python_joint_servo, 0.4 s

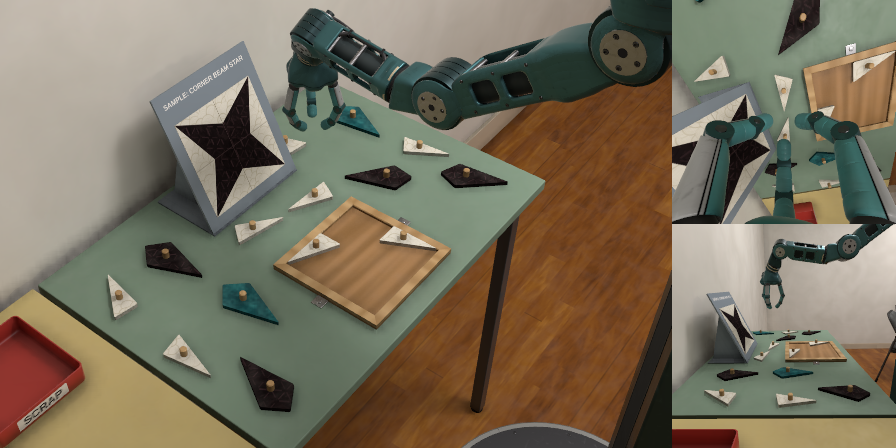R joints 21 46 53 -29 -70 -132, 608 -252 204, 0 0 -100, -41 91 0, 31, tips 0 -24 153, 20 12 153, -21 12 153. Torso joints 811. Base. Camera 134 1075 1290, 22 -68 -69, -95 -31 0
arm.servo_j([0.360, 0.798, 0.918, -0.504, -1.227, -2.301])
arm.gripper.move(0.031)
arm.move_thumb(0.000, -0.024, 0.153)
arm.move_index(0.020, 0.012, 0.153)
arm.move_middle(-0.021, 0.012, 0.153)
torso.move(0.811)
base.move(0.000, 0.000, 0.000)

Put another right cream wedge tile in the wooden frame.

arm.servo_j([0.360, 0.799, 0.909, -0.507, -1.222, -2.293])
arm.move_thumb(0.000, -0.025, 0.153)
arm.move_index(0.021, 0.012, 0.153)
torso.move(0.774)
